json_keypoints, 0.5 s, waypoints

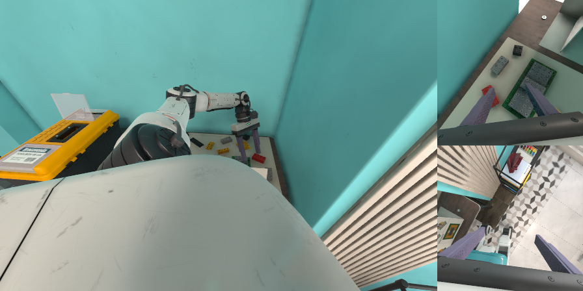R 343 -144 419, 0 0 -100, 0 -100 0, 128. L 404 575 85, 14 -41 -90, -95 -31 0, 77. Base. Head 73 40. Camera 95 82 607, 22 74 -64, 96 -29 0
{"right": {"points": [343.2, -144.0, 539.2, 343.3, -69.8, 419.3, 343.4, -217.8, 419.1]}, "left": {"points": [387.4, 624.7, 193.1, 357.4, 560.1, 84.9, 450.1, 589.8, 85.3]}, "base": [0.0, 0.0, 0.000], "head": [1.280, 0.694]}

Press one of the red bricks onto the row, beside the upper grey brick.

{"right": {"points": [343.3, -144.3, 539.0, 343.2, -70.0, 419.2, 343.3, -218.0, 418.9]}, "left": {"points": [445.0, 614.6, 194.8, 391.4, 599.2, 77.9, 485.9, 575.8, 78.2]}, "base": [-0.1, 0.0, 0.000]}
